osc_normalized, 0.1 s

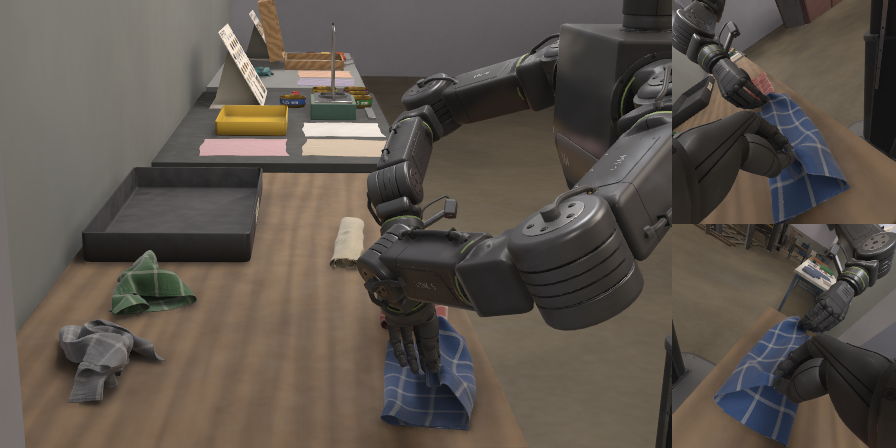R 309 -71 65, -22 2 -98, 10 100 0, 0, tips 14 37 102, 19 47 106, 3 45 104, -10 41 102, -23 43 92. L 324 102 65, -22 2 -98, 10 99 0, 0, tips 15 -40 102, 18 -51 106, 4 -46 104, -10 -43 102, -23 -45 92. Base. Camera 491 1215 570, -4 -96 -27, -100 3 1

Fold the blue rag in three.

[0.040, -0.003, -0.026, 0.000, -0.037, 0.000, 1.00, 0.000, 0.000, 0.000, 0.000, 0.000, 0.000, 0.000, 0.000, 0.000, 0.000, 0.000, 0.000, 0.000, 0.000, 0.000, 0.042, -0.003, -0.026, 0.000, -0.038, 0.000, 1.00, 0.000, 0.000, 0.000, 0.000, 0.000, 0.000, 0.000, 0.000, 0.000, 0.000, 0.000, 0.000, 0.000, 0.000, 0.000, 0.000, 0.000, 0.000]
